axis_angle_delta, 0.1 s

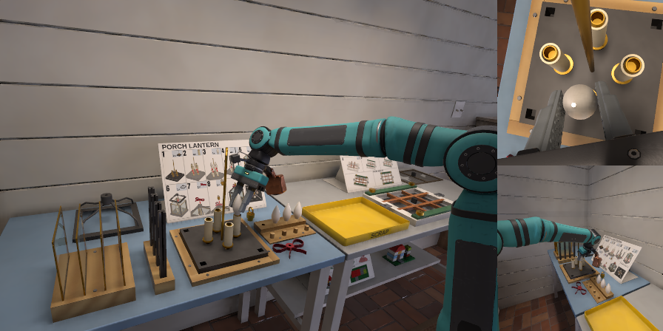R 694 178 144, -4 49 -87, 100 10 1, 32. Base. Camera 78 728 555, 69 -65 -31, -67 -74 7

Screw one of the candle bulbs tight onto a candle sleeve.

position: -0.1 -0.2 0.1; rotation: -0.01 0.01 -1.00 30.0; gripper: 2.6
base: 0.0 0.0 0.0
